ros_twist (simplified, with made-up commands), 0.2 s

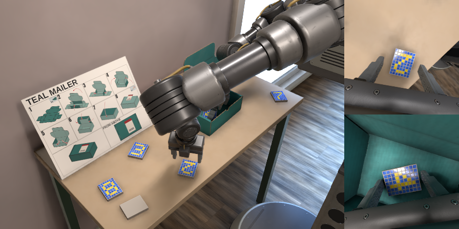R 471 45 20, 23 13 -97, 49 -87 0, 83. L 362 342 61, 12 -24 -96, -89 -46 0, 77. Camera -104 973 875, 51 -60 -62, -76 -65 0

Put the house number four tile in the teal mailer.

right_twist: {linear: {x: 0.000, y: 0.000, z: 0.000}, angular: {x: 0.00, y: 0.00, z: 0.00}}
right_gripper: {position: 0.093}
left_twist: {linear: {x: 0.000, y: 0.000, z: 0.000}, angular: {x: 0.00, y: 0.00, z: 0.00}}
left_gripper: {position: 0.077}
